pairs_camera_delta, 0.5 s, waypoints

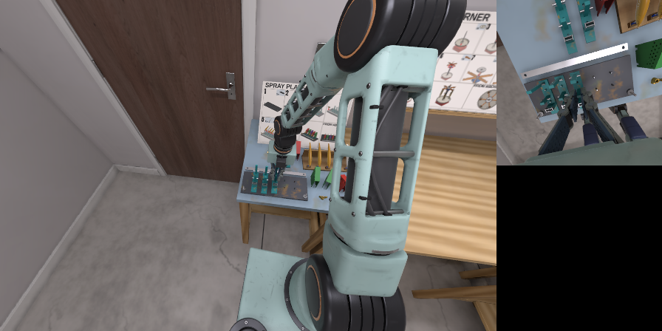R 118 44 789, 0 59 81, 99 11 -8, 9. Base. Camera 741, 0 -59 -81

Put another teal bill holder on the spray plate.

position x=+0 y=+6 z=+8 rotation rx=+0.1 ry=+0.0 rz=+0.0 grip=-9 | base forward=+0 left=+0 turn_left=+0.0
